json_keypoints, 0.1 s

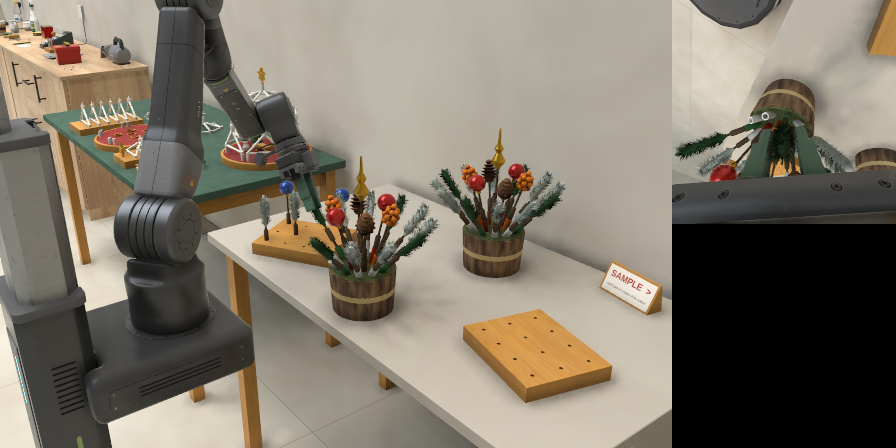R 447 95 208, 5 -51 -86, 81 52 -26, 25. Base. Camera -312 -1103 756, 52 76 -39, 82 -57 -3
{"arm": {"points": [441.2, 156.3, 311.0, 429.2, 83.7, 213.7, 465.5, 107.0, 202.1]}, "base": [0.0, 0.0, 0.000]}

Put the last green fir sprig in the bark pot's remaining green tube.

{"arm": {"points": [443.1, 145.8, 298.3, 432.2, 73.3, 200.9, 467.0, 95.7, 189.8]}, "base": [-0.1, 0.1, 0.000]}
